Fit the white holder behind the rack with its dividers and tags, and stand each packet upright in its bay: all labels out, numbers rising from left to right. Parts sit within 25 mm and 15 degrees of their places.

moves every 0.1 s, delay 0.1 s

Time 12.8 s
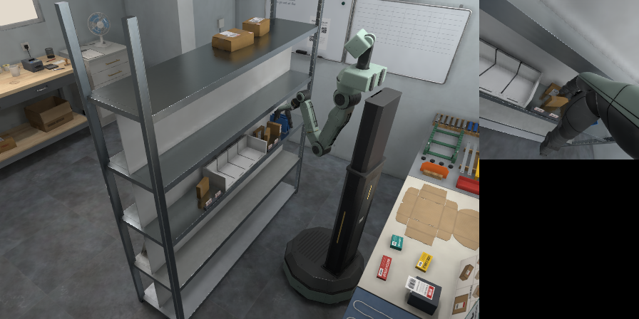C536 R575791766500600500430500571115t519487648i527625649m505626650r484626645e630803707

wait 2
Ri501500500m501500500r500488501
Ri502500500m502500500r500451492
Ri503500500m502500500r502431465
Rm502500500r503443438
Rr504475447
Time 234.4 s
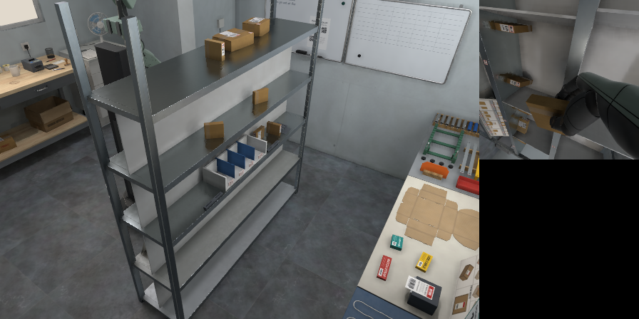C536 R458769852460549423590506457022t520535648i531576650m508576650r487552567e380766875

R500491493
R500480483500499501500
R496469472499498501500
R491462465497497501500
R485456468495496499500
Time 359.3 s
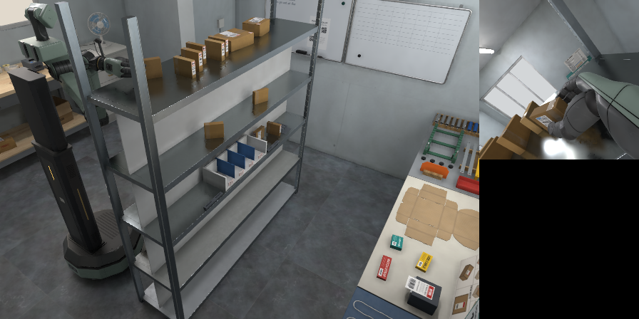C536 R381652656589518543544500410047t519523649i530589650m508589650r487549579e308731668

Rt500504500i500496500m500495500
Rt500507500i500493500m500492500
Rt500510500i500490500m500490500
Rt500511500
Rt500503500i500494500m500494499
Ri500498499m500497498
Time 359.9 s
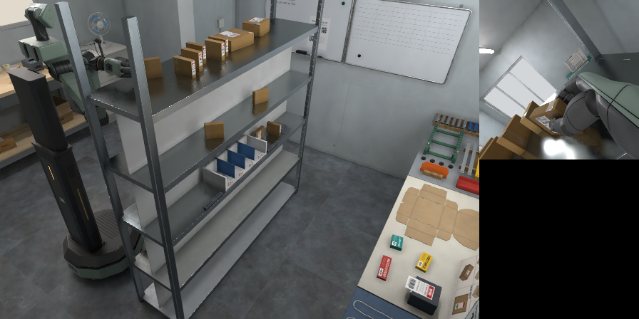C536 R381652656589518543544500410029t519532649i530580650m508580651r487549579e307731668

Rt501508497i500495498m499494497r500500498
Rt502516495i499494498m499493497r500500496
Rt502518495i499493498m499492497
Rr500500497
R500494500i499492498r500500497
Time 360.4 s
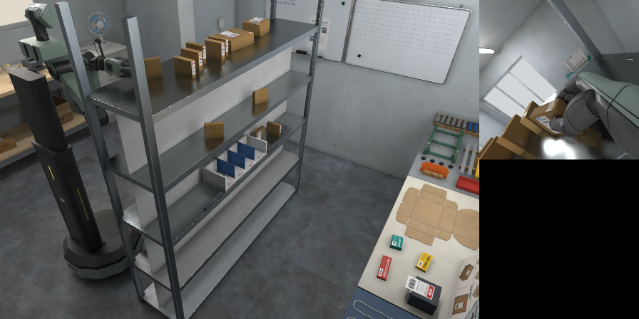C536 R382652656589518543544500410026t520533648i530578650m508578649r487549576e307731668

R500483500r500500497
R499474500r500501497
R499470500r500501497
R500472501500505500500
R502476503501512500500t501516496m500492498r500501497
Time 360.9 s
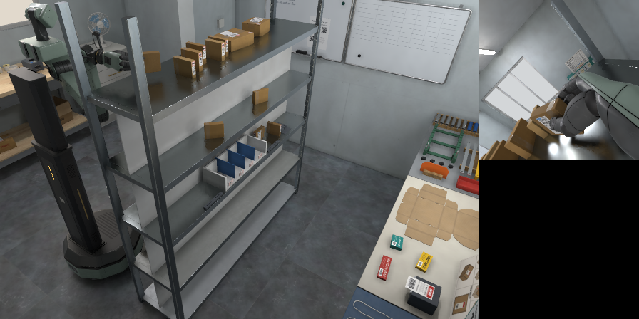C536 R382642655589518543544500410026t520533648i530578650m508578649r487550571e310722665

R507480507501517500500
R512483509501518499500
R515485509501519499500r500501499
R517489508501519500500
R518493508501519500500
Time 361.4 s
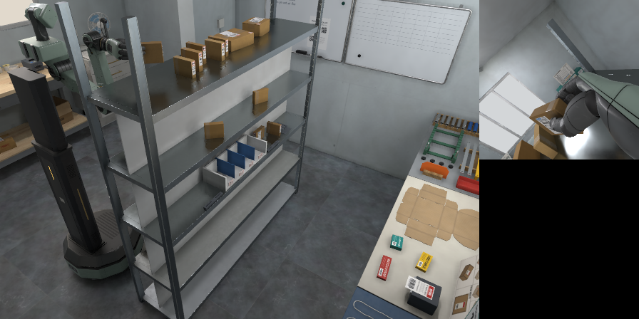C536 R386631657597517516516501401026t519533648i530578650m508578650r487551568e325711677

R518496509501520500500
R519501510501520500500
R519505510500520500500
R519509510499521500500
R517513509499522501500
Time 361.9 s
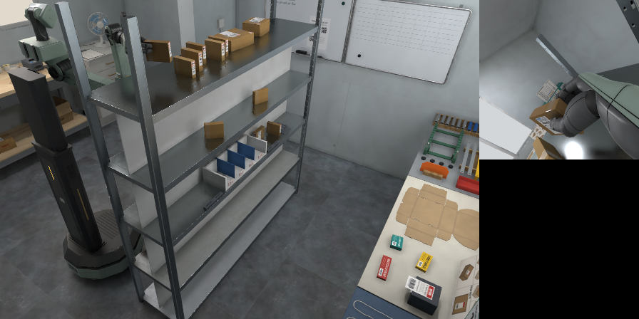C536 R396630659597517482481503402026t519533648i530578650m508578650r486551568e338709703

R516517509498523501500
R512517508498520501500
R507516506498516501500
R503510502499510500500
R501504500
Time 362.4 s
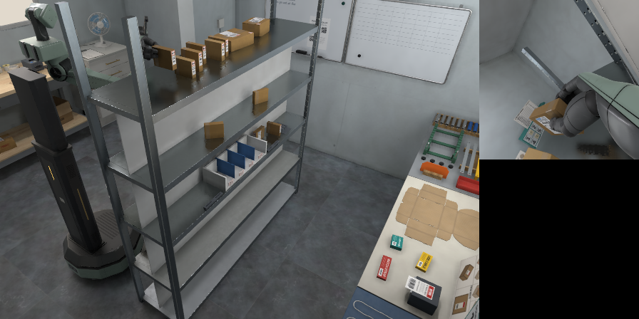C536 R403638662583518448447500415026t519533648i530578650m508578650r486551568e342713722

R499501499500501500500
hold
hold
R499508501499499499500
R497519500498497498500
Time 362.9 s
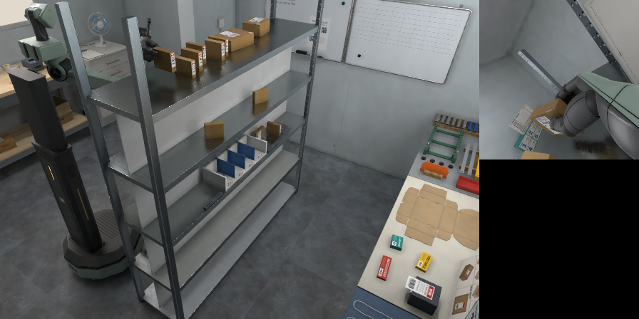C536 R403639662581518445444500417026t519533648i530578650m508578650r486551568e342713723

R497523499498497498500
R499522498
R499518499
R500514501
R500508501
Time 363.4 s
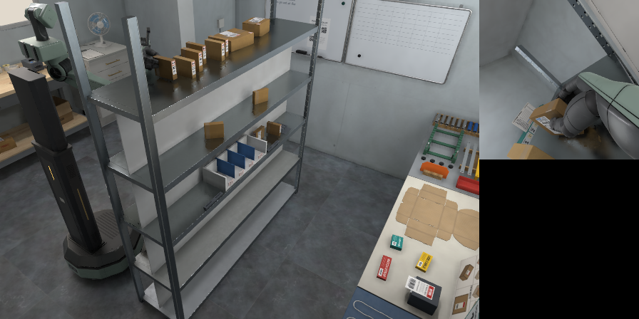C536 R402650661583515447446499416026t519533648i530578650m508578650r486551568e337726722

hold
hold
R500502501t500515496i499493498m500493497
R499502501t500507499i500497499m500497499
R499501501t500499500i500501500m499500500
R499501501m499500500
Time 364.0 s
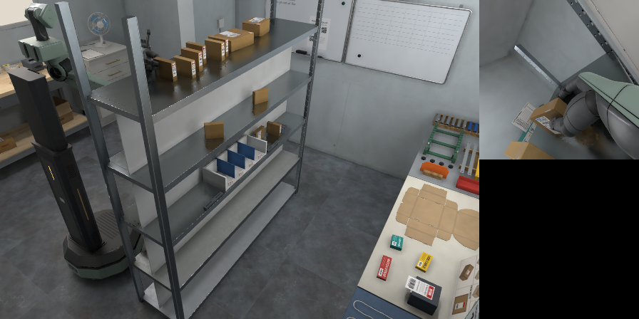C536 R402652662583515447446499416026t520533648i531578650m509578650r486551568e337727723

R499501501i500501500m500501500
R497500503t499500500i500501500
R488497509t500499500i500502500m500502500
R477495515t500494500i500505500m500507500r500499502
R470494520t500491500i500508500m500510500r500498506
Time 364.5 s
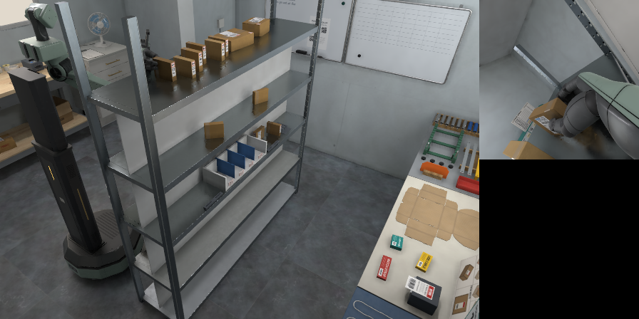C536 R400652663583515447446499416031t520530648i531581650m508580650r486551568e337728724

R469493521t500494500r500499506
R480495513i500504500m500503499r500499507
Rr500499506
hold
Rr500499502
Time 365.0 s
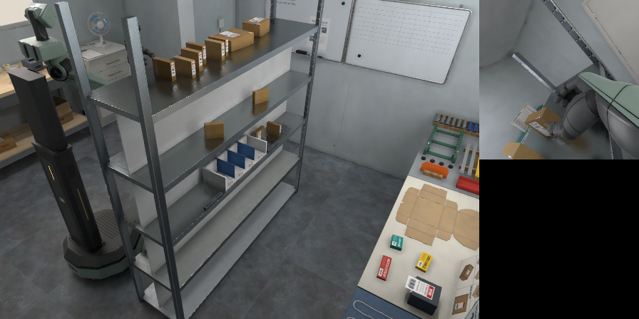C536 R388649671584515447447499415047t520523648i531589650m508589649r487549577e336729729

Rr500500501
Rr500500501
R498498502
R498498502
hold
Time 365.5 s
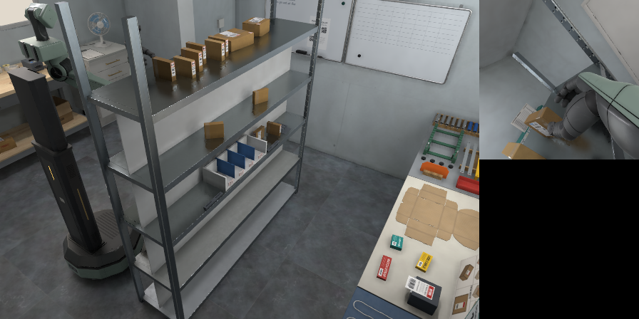C536 R388649671583515447446499416047t520523648i531589650m508589649r487548580e337729729

hold
hold
hold
R489499507500499501500
R479500515499499502500
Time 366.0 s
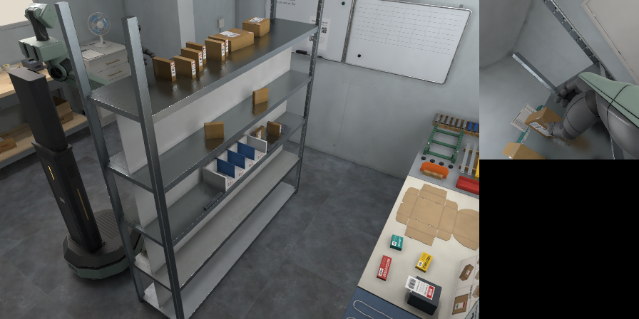C536 R388649671583515447446499416047t520523648i531589650m508589649r487548580e337729729

R468506523498497504500
R461515529497496507500
R462529529496495509500
R470541525496494511500
R480550517496493512500
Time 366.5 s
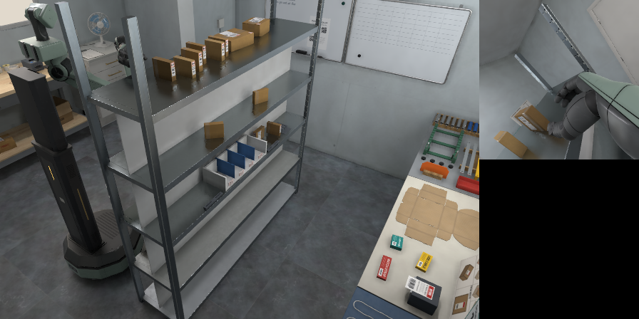C536 R371656684585521452453490412047t520523648i531589650m508589649r487548580e332737738

R488556511496493513500
R494559506497493515500
R497558503498493516500
R498557498499493517500
R499558495500493519500
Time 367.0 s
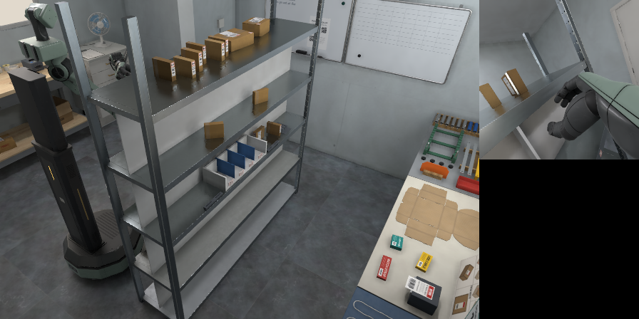C536 R365687690583540461470473408047t520523648i531589650m508589649r487548580e313762740

R500557492501492520500
R500557490502492520500
R498557490502493519500
R495557492503493517500
R492556495504492515500
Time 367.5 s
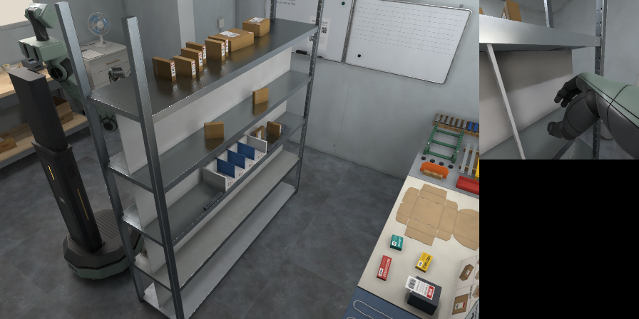C536 R364721687568568473494468405047t520523648i531589650m508589649r487548580e295775732

R490557496504492514500
R490557496504493512500
R490557497504493511500
R492558497504492510500
R494559497504492509500
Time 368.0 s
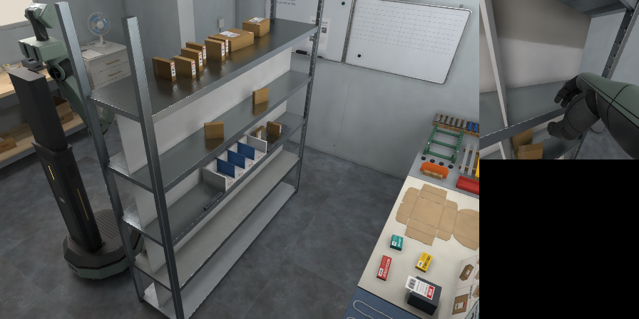C536 R358753685552585487516476404047t520523648i531589650m508589649r487548580e273785729

R496559496504492509500
R500558495503492508500
R505559494502493507500
R510559492502492507500
R515557490501492507500
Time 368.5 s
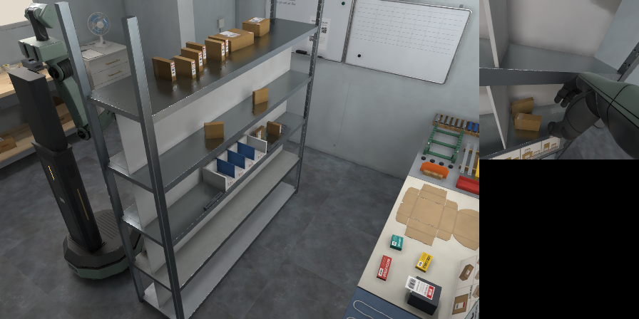C536 R357787683538593500533487407047t520523648i531589650m508589649r487548580e254789731

R520555488501492506500
R525552486500492506500
R529549484500491506500
R534543481499490506500
R536534479499490506500
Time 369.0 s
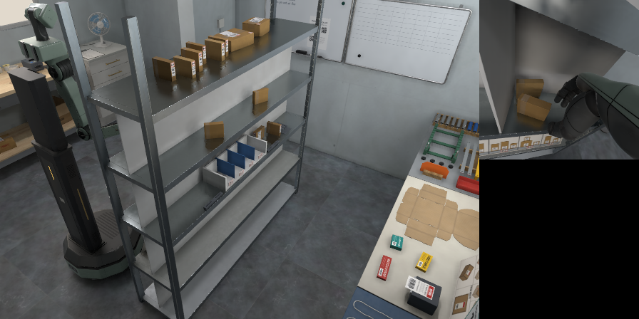C536 R367817677524597508550495413047t520523648i531589650m508589649r487548580e259788728

R531521482499492504500
R522509486499495502500
R512501493499497501500
hold
hold
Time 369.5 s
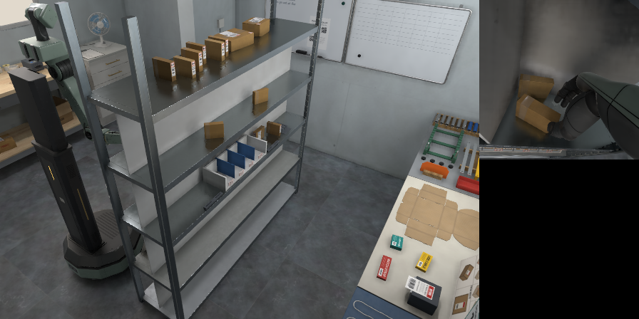C536 R381829668514598510561500421047t520523648i531589650m508589649r487548580e273784720

hold
hold
hold
R501500499
R502501498
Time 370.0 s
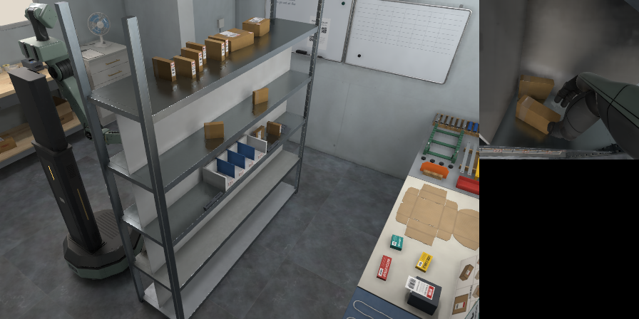C536 R381828669515598510561499421047t520523648i531589650m508589649r487548580e273784720

hold
hold
hold
R499508501500501499500
R499517502501502498500
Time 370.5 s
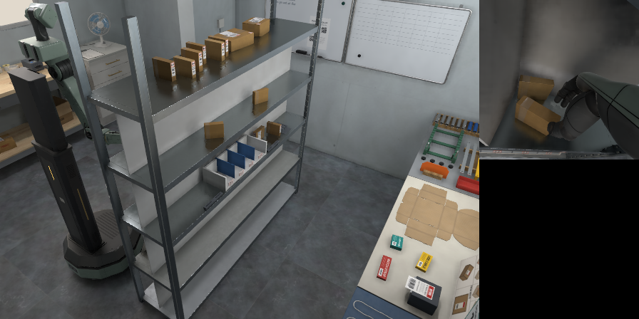C536 R381829668515598510561499421047t520523648i531589650m508589649r487548580e274784720

R499521502503502497500
R498521501504502496500
R498520501503502497500
R500517501502501498500
R501510501
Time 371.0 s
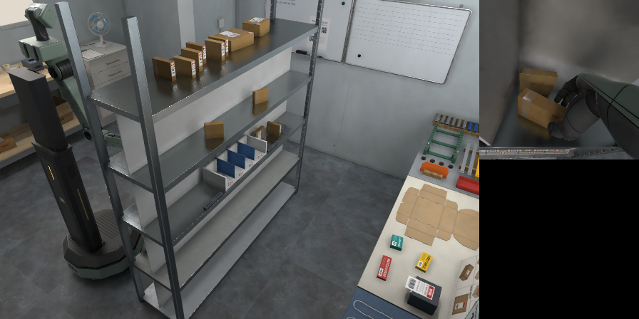C536 R381839669520597514558500419047t520523648i531589650m508589649r487548580e271785721

hold
hold
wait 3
R499499500
hold
hold
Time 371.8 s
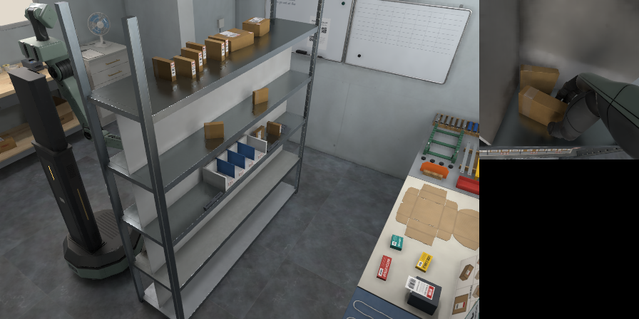C536 R381842669521597515558500419047t520523648i531589650m508589649r487548580e271785721

hold
Rt500503500i500497500m500497500
Rt500507500i500493500m500494500
Rt500510500i500491500m500491500
Rt499511500i500490500m500490500
Rt500501500i500499500m500499500
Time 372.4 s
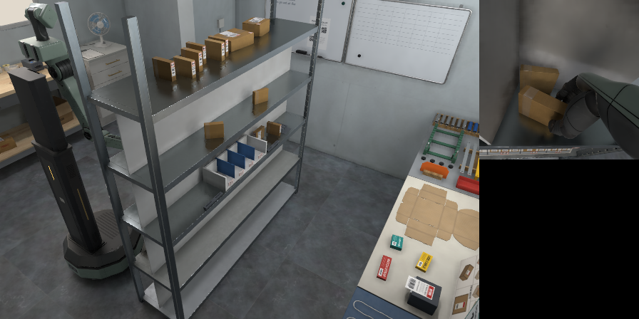C536 R381842669521597515558500418034t520529648i531582650m508583649r487548580e271785721

Rt500506498i499497499m500498499r500500498
Rt501513496i499494498m500495498r500500496
Rt501515496i499492498m500493498
Rt501515497i499491498m499492498r500500496
Rr500500497
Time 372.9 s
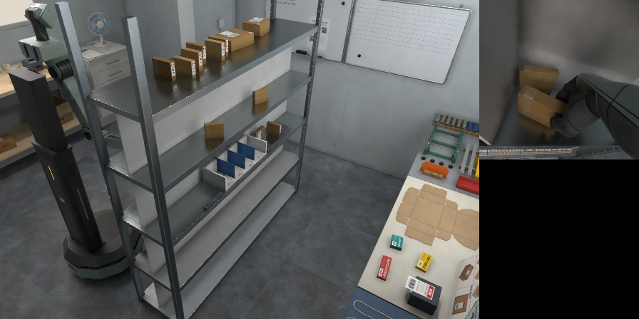C536 R381842669521597515558500418026t520534648i531580650m508580649r487548576e271785721

R498497499t501515496i499491498r500500497
R496492496500498500500r500501497
R492491491500493500500
R487495485500489500500r500501497
R484499482500486500500
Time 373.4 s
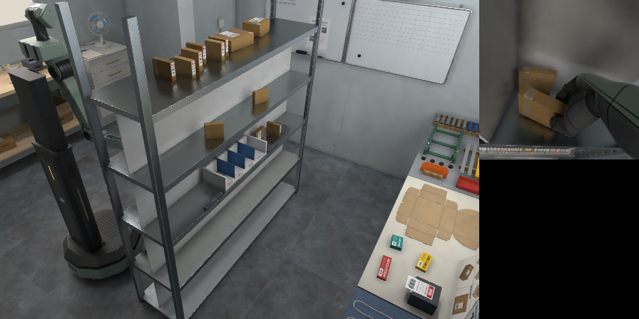C536 R379839667520597516562500421026t520534648i530579650m508579650r487549571e270785720

R483500481500485500500r500501497
R484500482500486500500
R486500484500487499500
R490503488500491499500
R494508493500496500500
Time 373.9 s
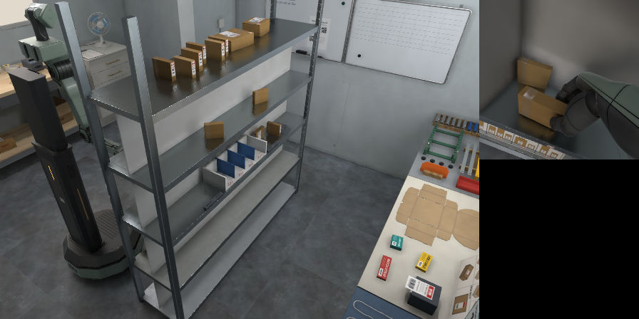C536 R370839658516597520580499440026t520534648i530579650m508579650r487551568e267785715

R497508497
R499504500
hold
hold
R499501500t501511497i499493498m500494498r500501500
Rt500504499i500498499m500498499
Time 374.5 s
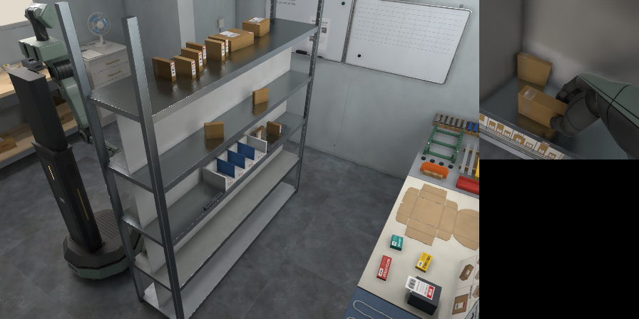C536 R369842656515597521582499443026t520534648i530579650m508579650r487551568e267784713

Rt500499500i500501500m500501500r500499500
Rr500499500
Rt500499500i500501500m500501500
Ri500501500m500501500
Rt500497500i500503500m500503500
Rt500493500i500507500m500507500r500499503
Rt500492500i500507500m500507500r500499506
Rr500499509
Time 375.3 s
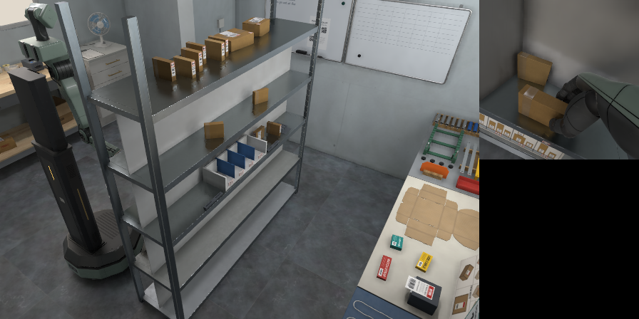C536 R369842656515597521582499443036t519529648i531584650m508585650r487550568e267785714

Rr500499507
Rr500499505
hold
Rr500500502
R501500501500500501500
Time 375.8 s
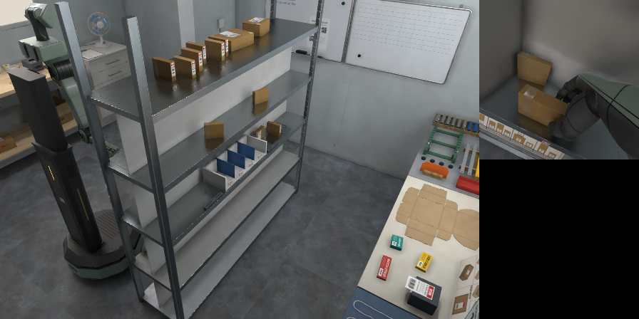C536 R369842656515597521582499443046t519524648i531589650m508589650r487548579e267785714

R502499502496500503500
R503498504491500506500
R504498507489500508500
R504499508489500508500
R504499507488500508500
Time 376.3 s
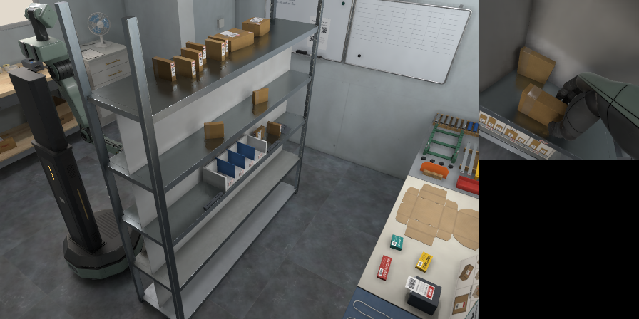C536 R370842657506600508582500443046t519524648i531589650m508589650r487548580e269785716

R504499506488500508500
R505499506488499508500
R505499507488499508500
R504500507488500508500
R504501507488500509500
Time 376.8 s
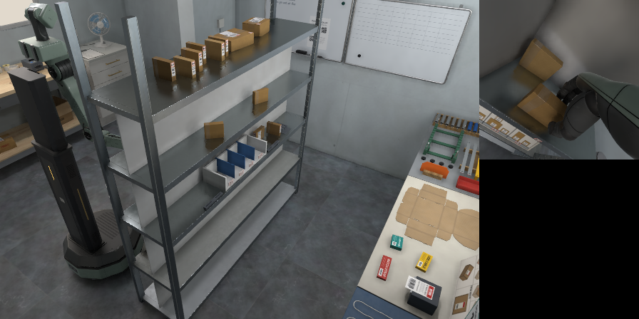C536 R371841660491598485583499444046t519524648i531589650m508589650r487548580e272784720

R504501506488500509500
R505501506488500508500
R504502507488500508500
R504502507488500508500
R504502506488500508500
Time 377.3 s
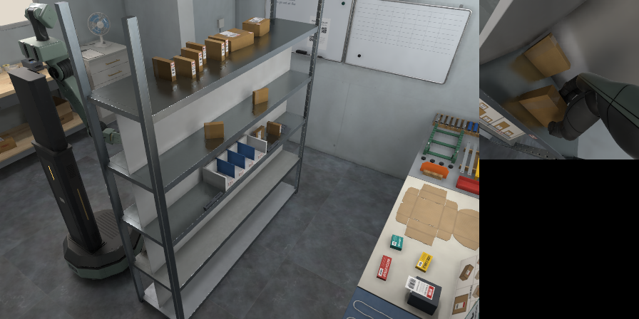C536 R373842663475590463582500443046t519524648i531589650m508589650r487548580e277783723

R504503506488500508500
R504503506489500507500
R504502505491500506500
R502501503495500504500
hold
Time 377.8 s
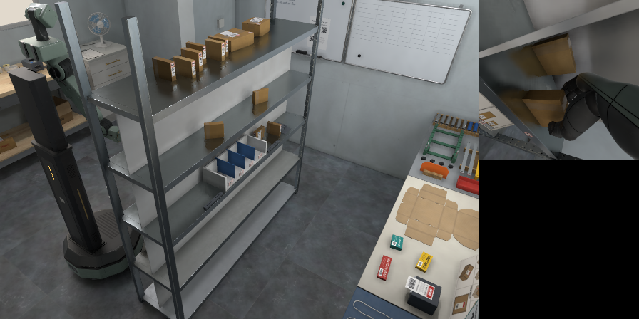C536 R375842665464577447582499443046t519524648i531589650m508589650r487548580e285780726

hold
hold
hold
hold
R500501500
hold
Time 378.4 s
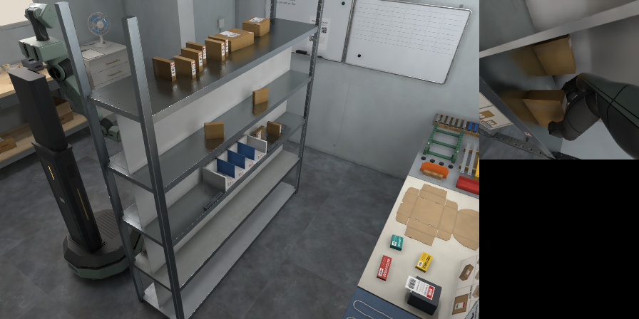C536 R375842665464576447582500443046t519524648i531589650m508589650r487548580e285780726

hold
hold
Rt500502501i500496500m500497500
Rt500506501i500493500m500493500
Rt500509500i500490500m500490500
Rt500511500i500495500m500490500
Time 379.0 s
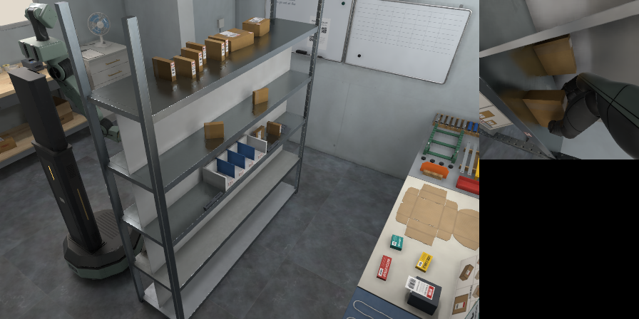C536 R375843665464576447582500443037t520527649i531584650m508584650r487548580e286780726

Rt500504500i500495500m500495500
Rt500499500i500499500m500500499
Rt501506498i500496499m500497498r500500498
Rt501514496i499493498m500494498r500500496
Rt501518495i499492497m500492497
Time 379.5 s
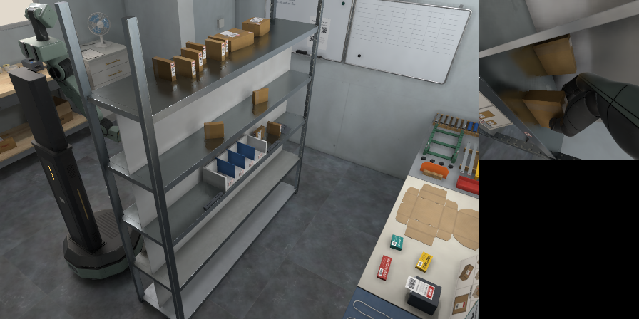C536 R375843665464576447582500443027t520532649i531579650m508579649r487548579e286780726

Rt501516496r500500496
Rt501517496i499491498m500491497r500500497
Rr500500497
R497494502r500501497
R493485505
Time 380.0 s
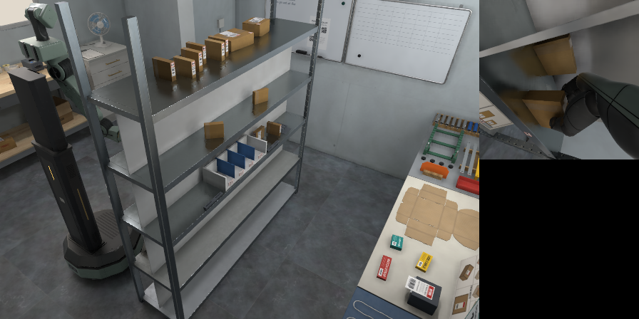C536 R375842665464576447582500443026t520533649i531578650m508578649r487548573e286780726

R487479509r500501497
R479477514
R477477516500501499500t502517495r500501497
R480477515501502497500
R485471514503503493500
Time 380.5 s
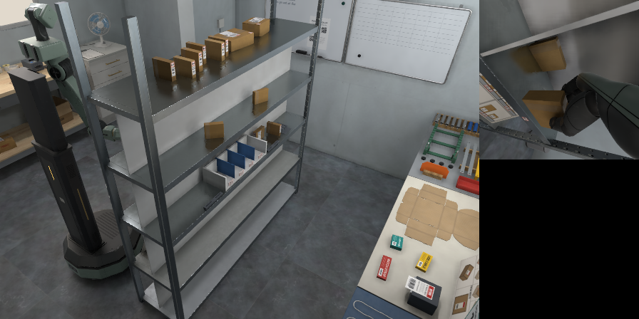C536 R366831671465578447582498443026t520533648i531578650m509578649r487550568e275784729

R487460516504504488500r500501499
R487452519504505485500
R488446521504506484500
R490443522504506484500
R492443522504506486500
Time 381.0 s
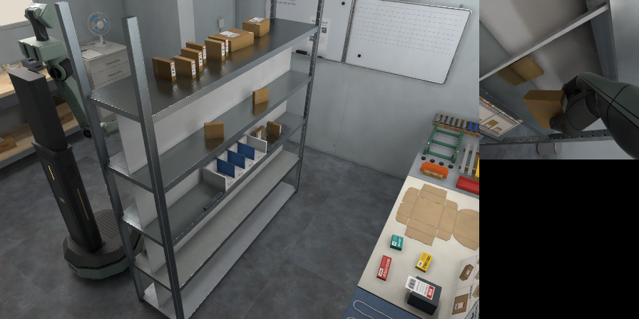C536 R359806682484588455575481437026t520533648i531578650m509578649r487551567e263788732

R494443522503505487500
R497442522501504489500
R499442523500504492500
R501443524499503495500
R504444524497502499500
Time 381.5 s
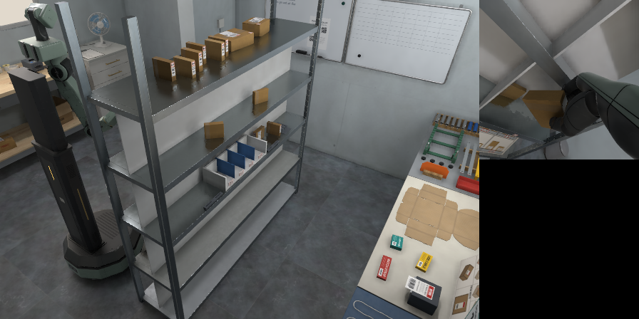C536 R357775695500591458565468431026t520533648i531578650m509578649r487551567e267787735

R507443524494501502500
R510443524493500505500
R512443524492500509500
R513443523490499511500
R514443522489498513500
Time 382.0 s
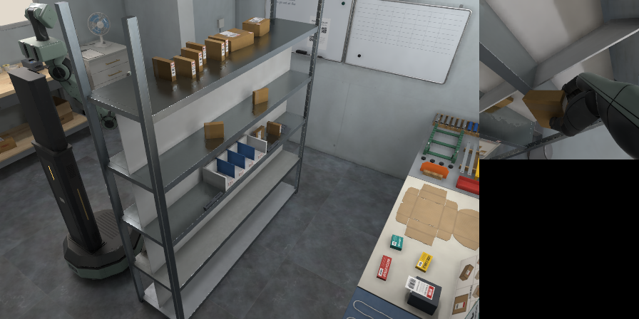C536 R362744707493585447567465435026t520533648i531578650m509578649r487551567e292777744

R515443520489498515500
R516443517490498515500
R515443514490498515500
R514443511490498514500
R513442508492499512500
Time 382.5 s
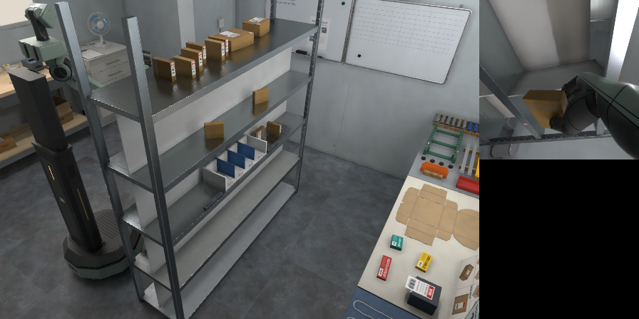C536 R369712716474567431579473444026t520533648i531578650m509578649r487551567e316755757

R511441504494499510500
R510440500495499508500
R508440496496499505500
R507440492498499503500
R506441489
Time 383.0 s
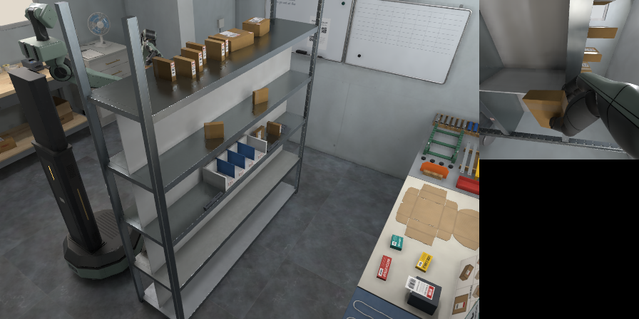C536 R375678716465555425583481447026t520533648i531578650m509578649r487551567e332729763

R505441485500499500500
R505441481501498500500
R505442478502497499500
R505444474502496498500
R505446471503494498500
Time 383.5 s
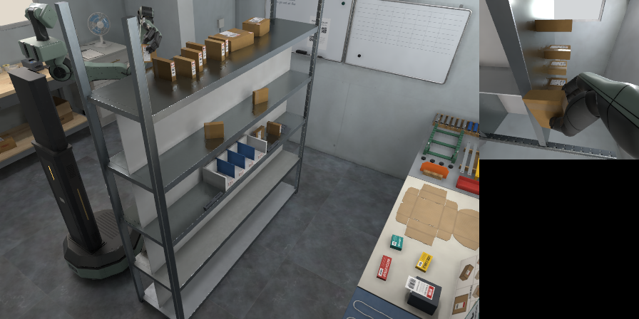C536 R378646707466557425584483449026t520534648i531578650m509578649r487551567e342698758

R506449467503492498500
R507452463503490498500
R509455459504488498500
R510459456504485499500
R511466455504483500500
